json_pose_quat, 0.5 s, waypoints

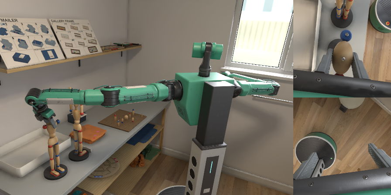R 419 -459 278, 0 0 -100, 0 -100 0, 110. L 55 928 326, 28 -28 -92, -72 -69 -1, 39. Base. Camera -1159 783 927, 89 -30 -34, -30 -95 6
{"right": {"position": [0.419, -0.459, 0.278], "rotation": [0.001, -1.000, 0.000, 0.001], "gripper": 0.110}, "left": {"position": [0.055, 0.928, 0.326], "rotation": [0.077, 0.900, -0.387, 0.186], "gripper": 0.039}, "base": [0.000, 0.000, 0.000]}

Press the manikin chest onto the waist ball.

{"right": {"position": [0.419, -0.455, 0.280], "rotation": [0.000, -1.000, 0.000, 0.002]}, "left": {"position": [0.054, 0.932, 0.330], "rotation": [0.082, 0.900, -0.387, 0.182], "gripper": 0.029}}
